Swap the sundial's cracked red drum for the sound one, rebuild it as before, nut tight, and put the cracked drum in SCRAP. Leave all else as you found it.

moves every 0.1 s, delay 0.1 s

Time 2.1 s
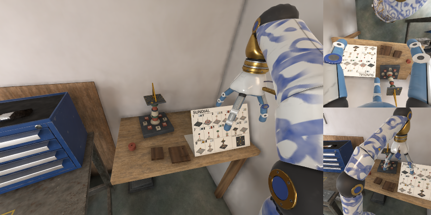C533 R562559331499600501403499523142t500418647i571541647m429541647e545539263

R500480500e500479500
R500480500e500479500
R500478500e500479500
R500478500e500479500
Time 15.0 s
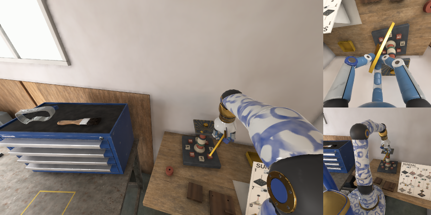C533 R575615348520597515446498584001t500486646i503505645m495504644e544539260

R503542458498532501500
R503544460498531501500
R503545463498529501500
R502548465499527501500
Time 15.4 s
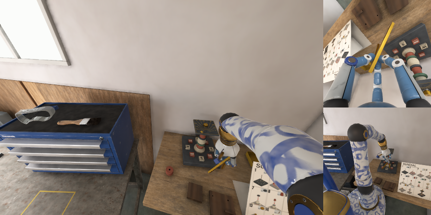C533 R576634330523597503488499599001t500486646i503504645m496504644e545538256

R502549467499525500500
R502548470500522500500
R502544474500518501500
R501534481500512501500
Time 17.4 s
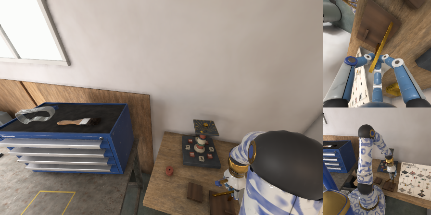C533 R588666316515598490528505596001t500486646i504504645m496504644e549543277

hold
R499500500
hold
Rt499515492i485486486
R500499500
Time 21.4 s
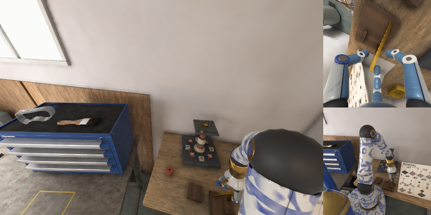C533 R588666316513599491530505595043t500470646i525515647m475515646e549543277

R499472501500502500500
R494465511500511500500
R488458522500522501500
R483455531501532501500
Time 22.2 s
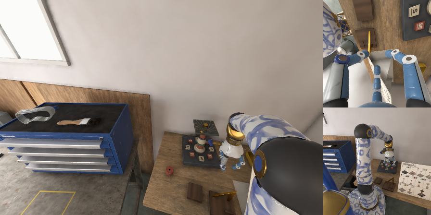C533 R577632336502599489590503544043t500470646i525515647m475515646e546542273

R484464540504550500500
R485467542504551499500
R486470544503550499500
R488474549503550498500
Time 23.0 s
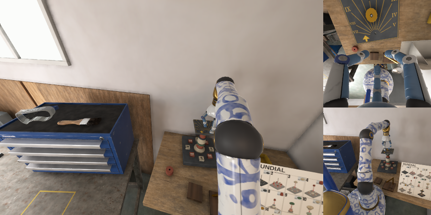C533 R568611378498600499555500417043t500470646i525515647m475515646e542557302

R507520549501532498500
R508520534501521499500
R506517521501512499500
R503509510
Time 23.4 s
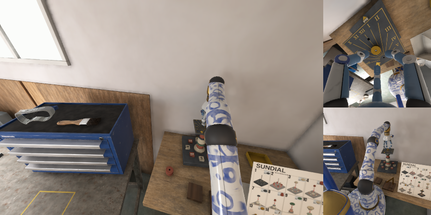C533 R570618393500600499524499403043t500470646i525515647m475515646e547574317

R502503503501502500500
R501501501
R500500500
hold
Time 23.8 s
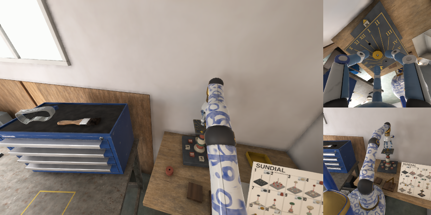C533 R571619394500600500523500403043t500470646i525515647m475515646e548575318

hold
R501505500
R502510500t500502500i497498499m502499500
R502512500i496498499
R501511500t500506498i491495496m508495497
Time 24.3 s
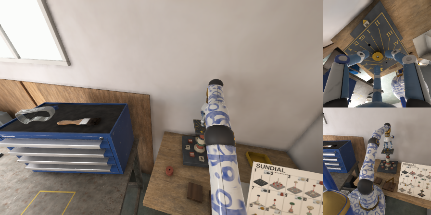C533 R571623394500600500523500403040t500472646i524514647m476514646e547574317

R500507500t500504500i496498500m503498500
Rt500504501i497498501m503498501
Rt500502501m501499502
Rt500504501i497498501m503498501
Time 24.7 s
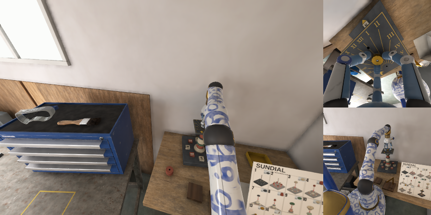C533 R571625394500600500523500403031t500476647i519511646m479512646e546574317

Rt500505500i496497500m505497500
Rt500505500i495497500m505497500
Rt500506500i499500500m501499500
Rt500503499i495497498m505497498
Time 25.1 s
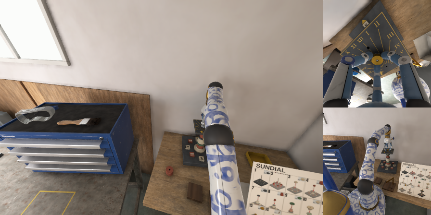C533 R571624394500600500523500403024t500480647i517510648m482510648e546574317

Rt500509495i488493493m513493493
Rt500513493i481488489m519489489
R500500500500498500500t500515492i479488488m521488488
R500500500500490500500i480488488
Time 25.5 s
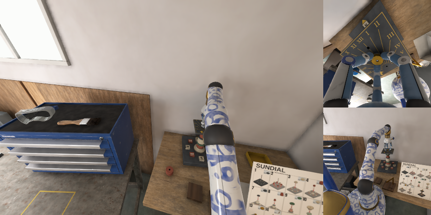C533 R571625394500600500524500403022t500482646i516510647m483509647e546574317

R500499500500480500500t500514493m520490489
R500499500500472500500i481488489
R500499500500464500500
R500499500500455500500
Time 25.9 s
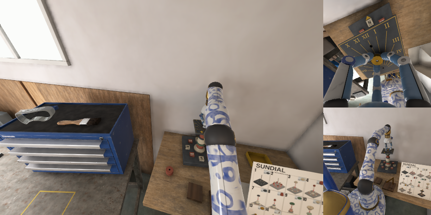C533 R571625394500600500559500420021t500482646i516510646m483509647e547573317

R500499500500448500500
R500499500499444500500
R500500500499443500500
R501500500499443501500
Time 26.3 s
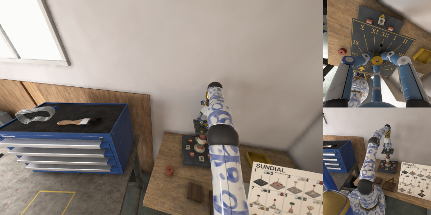C533 R571625394500600500599500487021t500482646i515510646m483509647e549572316

R501499500500443501500
R501500500500443501500
R500500500499443500500i483489490m521492489
R501499500499443500500
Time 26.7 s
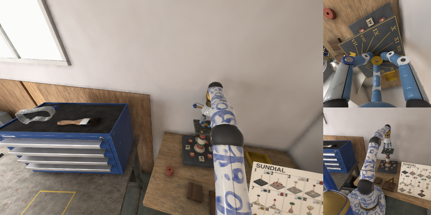C533 R571625394500600500576500565021t500481646i515509646m483509647e552572316

R501499500499443501500e502502499
R501500500500443501500
R500500500500443500500
R501499500499443500500
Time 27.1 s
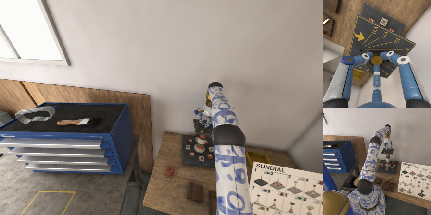C533 R571624394500600500502500600021t500481646i516508647m484509646e553572315

R501500501499443500500i481490489
R501500501499443500500
R500499500500443500500
R500500500500443500500i479490489m518490490
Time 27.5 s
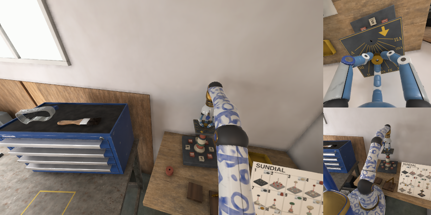C533 R571624394500600500426500568021t500481646i517508647m485510646e555572315

R500500500499443500500
R500500501499443500500
R501500500499443501500
R501500500499443501500
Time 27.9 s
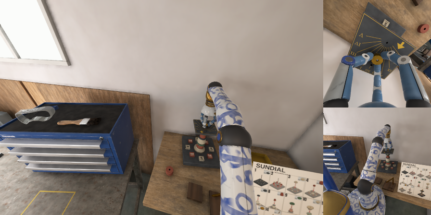C533 R571624394500600500401500490021t500482646i517509647m484510646e558572315

R500500501500443500500
R500500500500443500500
R500500500500446500500i479490488m518489489
R501500500500467500500
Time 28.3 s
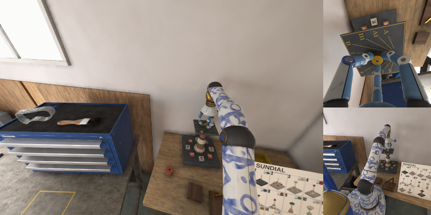C533 R571624394500600500440500420021t500482646i517509647m484510646e560572314

R501500500500488500500
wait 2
Rt500510495i485491492m515492492
R500500501500500500500t500504499i495497498m505497498
Rt500499500i501500500m499500500
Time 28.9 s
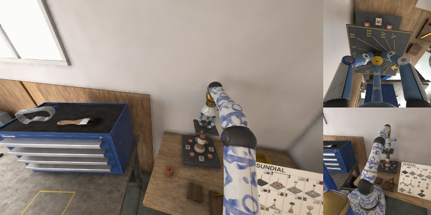C533 R571624394500600500449500414022t500482646i516510647m483510647e560572314

R500500500500504500500i501501500m499500500
R500500500500524500500t500498500i501501500m499501500
R500500500501545500500t500498500i501501500m498501500
R500500500501555499500t500494500i505503500m495502500
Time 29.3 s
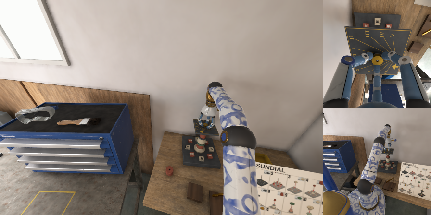C533 R571624394500600500430500429026t500480646i518511647m481511647e559572314

R500499500500556499500t500493500i507504499m494503499
R500499500500557500500i506503499m496502499
R500500500501558500500i503501500
R500500499501557500500
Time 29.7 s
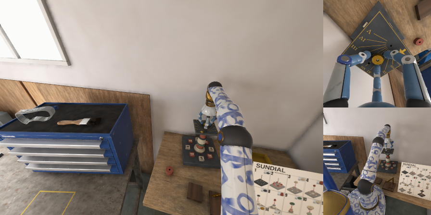C533 R571624394500600500400500505039t500473646i524515646m476513646e557572314

R499500500500557500500t500499500
R500500500500557500500
R501500500501557499500
R500499499501557499500
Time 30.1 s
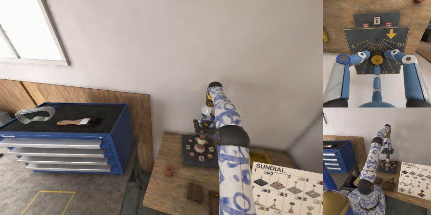C533 R571624394500600500445500584040t500472646i525514647m476514646e555572315

R500499499500558500500
R500500500500557500500
R500500500501557500500
R500499500501557500500
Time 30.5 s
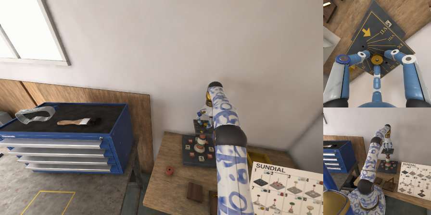C533 R571624394500600500517501599040t500472646i525514647m476514646e553572315

R500499500501557500500
R500500500500557499500
R500500500500557499500
R500500500501557500500
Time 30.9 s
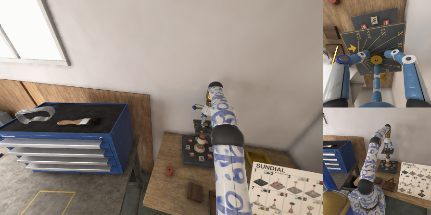C533 R571624394500600500585500552040t500472646i525514647m476514646e551573316

R500500500501557500500
R499499499501557500500
R499500500501558499500t500502501i497498500m502499501
R500500500500558499500t500504501i495497500m504498501
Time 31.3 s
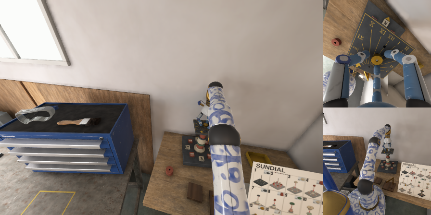C533 R571624394500600500596500471040t500472646i525514647m476514646e549572316

R500500500500557500500t500505500
R500499500501557500500t500506500i495497500m505497500
R500499499501553499500t500506500i495497500m505497500
R500499500500534499500t500506500i495497500m505497500
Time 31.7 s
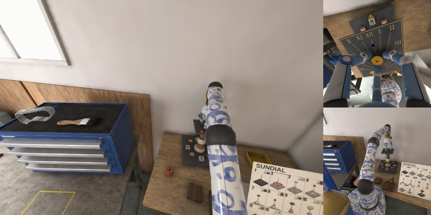C533 R571624394500600500542500409029t500478647i519511647m480511647e547573317

R500500501500512500500t500506500i495497500m505497500
Rt500504499i495498498m505497498
R500500499500496500500t500508496i488494494m512492494
R500501500500476500500t500511494i484491491m515490491
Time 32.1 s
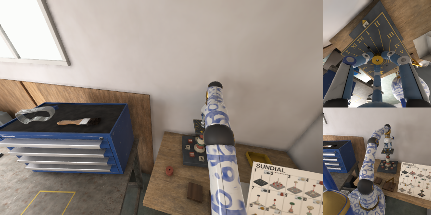C533 R571624394500600500523500403024t500481648i518510648m482510648e547573317

R500500500500455500500e501499501
R500500500499445501500t500512494i484490491m517492491
R500500500499443500500t500514493i484489490m519492489
R501499500500443500500t500515493i482487489m521491488
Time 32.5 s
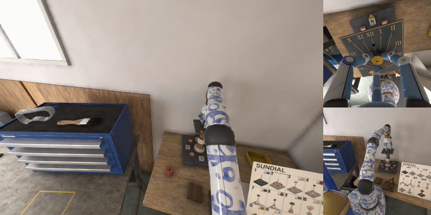C533 R571624394500600500577500436022t500482646i516510647m482509647e548573317

R500499500500442501500
R501499500499442501500
R501499500499443500500
R501499500500443500500
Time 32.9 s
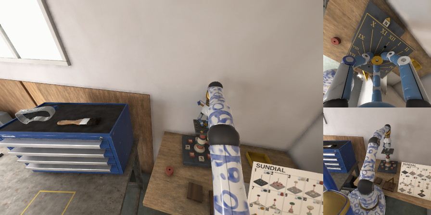C533 R571624394500600500599500516021t500482647i516510646m483509647e550572316

R501499500500443501500
R501500500499443501500
R501500501499442500500
R501499501500442500500
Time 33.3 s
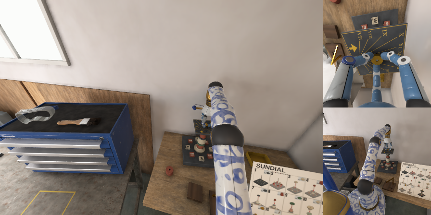C533 R571624394499600500553500584021t500481647i516509646m483509646e553572316

R501499501500443500500
R501500500499443500500
R501500500499443500500
R501499501499443501500
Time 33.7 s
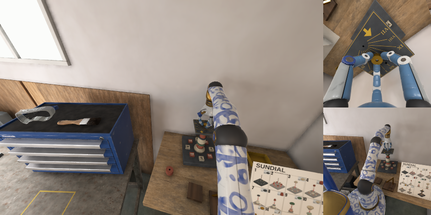C533 R571624394500600500462500592021t500481647i516509646m483509646e555572315

R500499501500442501500
R500500501500443500500
R500500500500443500500m519492490
R501500501499443500500
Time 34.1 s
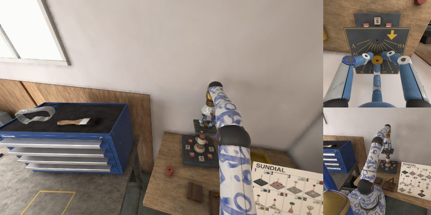C533 R571624394500600500409500542021t500481647i517509647m484509646e557572315

R501499501499443500500
R500499500500443500500
R500500500500443501500
R500500500500443501500
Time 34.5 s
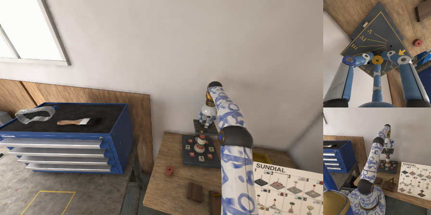C533 R571624394500600500408500460021t500482647i517509647m484510646e559572314

R500500500499446500500
R500499500500466500500
R501500500500488500500
R501500500500498500500
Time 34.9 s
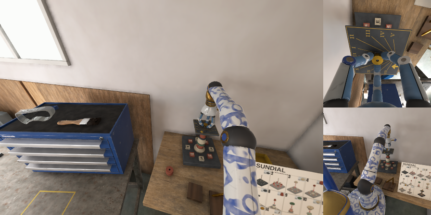C533 R571624394500600500448500414021t500482647i517509647m484510646e561572314

Rt500512494i484489491m517492491
Rt500511495i486490492m515493492
Rt500507497i490493495m511495495
Rt500503499i496498499m504498499
Rt500499500i501500500m501500500
R500500500t500499500i501500500m499500500
R500500500500504500500t500498500i502500500m499501500
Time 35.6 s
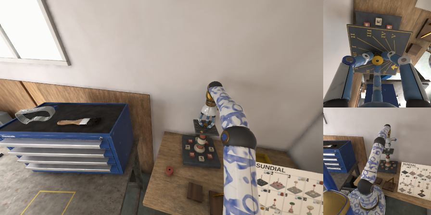C533 R571624394500600500449500414025t500481647i518511647m482511647e561573314

R500500500500523500500t500498499i502501499m499501499
R500500500501544500500t500494499i505503499m496503499
R500500500501555499500t500493500i506504500m493504499
R500499500500557499500i504503500m494503500
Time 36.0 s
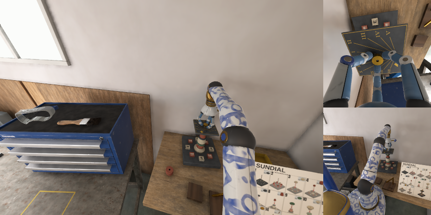C533 R571624394500600500417500444031t500477646i521512646m480512646e559572314

R500500500500558500500m497501500
R500500500501557500500
R500499499501558500500
R500499500501557500500
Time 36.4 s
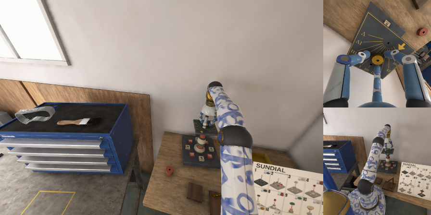C533 R571624394500600500403500526040t500473647i524514647m475514646e557572315

R500500500500557500500
R500500500500557500500
R500500500500557499500
R500500500500557499500
